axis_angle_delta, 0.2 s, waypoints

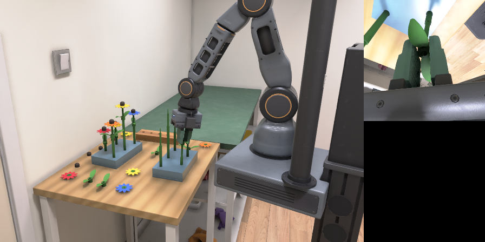R 357 94 135, 8 12 -99, -60 -79 -15, 15. Base. Camera -198 960 544, 52 -80 -31, -84 -55 1

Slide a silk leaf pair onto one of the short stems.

position: -0.1 -0.1 -0.4; rotation: 0.78 -0.62 0.00 3.4; gripper: 1.5
base: 0.0 0.0 0.0
